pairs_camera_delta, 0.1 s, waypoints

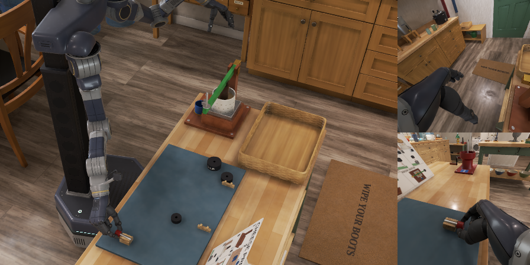R -285 345 1701, 51 77 38, -41 61 -68, 7, tips 15 31 124, 16 61 126, 6 44 69, -9 40 61, -21 40 55. L 101 -483 2247, 10 90 42, -90 26 -34, 96, tips 15 12 123, 21 -106 124, 4 -106 125, -13 -107 122, -28 -104 102. Base. Camera 1450, 3 -74 -68

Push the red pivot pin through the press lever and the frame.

R: position x=+1 y=-32 z=-30 rotation rx=-0.1 ry=+0.0 rz=+0.0 grip=-7 thumb thumb_x=+1 thumb_y=+8 thumb_z=-2 index index_x=+1 index_y=-10 index_z=-3 middle middle_x=+0 middle_y=+0 middle_z=-3 ring ring_x=+0 ring_y=+0 ring_z=-3 little little_x=+0 little_y=+1 little_z=-3 | L: position x=+0 y=+0 z=+1 rotation rx=+0.1 ry=+0.4 rz=+0.3 | base forward=+0 left=+1 turn_left=+0.0
